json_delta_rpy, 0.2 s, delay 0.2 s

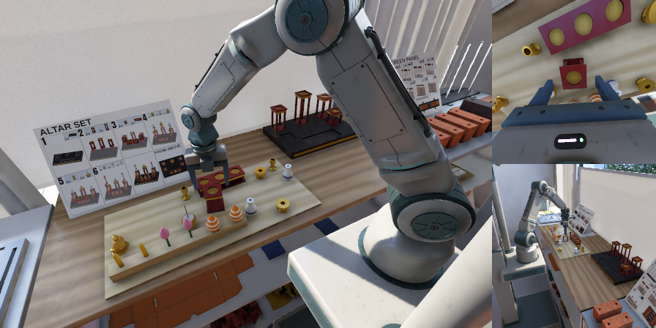R 458 307 109, 0 1 -100, -25 -97 -1, 82. Base. Camera -99 413 587, 74 -30 -60, -41 -91 -6

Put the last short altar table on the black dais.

{"arm": {"position": {"x": 0.1, "y": -0.1, "z": -12.9}, "grip": 0.70}}
